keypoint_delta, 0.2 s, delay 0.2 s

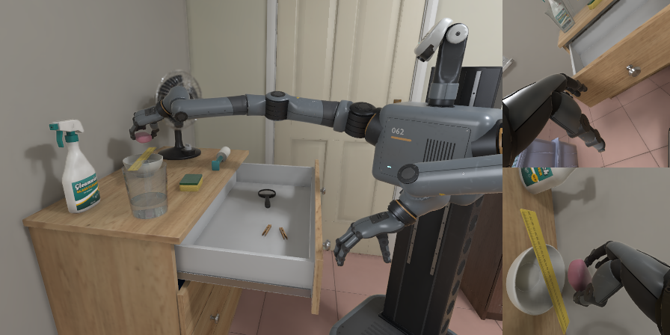R -423 246 1116, -40 77 49, -88 -17 -45, 34, tips 16 11 124, 26 76 125, 6 45 64, -13 42 57. L 278 446 625, -4 100 1, 99 4 -11, 96, tips 17 13 122, 29 -106 123, 6 -107 125, -18 -107 121. Camera 564, 0 32 95, 100 0 0

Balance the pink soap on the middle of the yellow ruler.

R492503502486496495513502509t502517498i499483496m500500500r500499500 L500500500
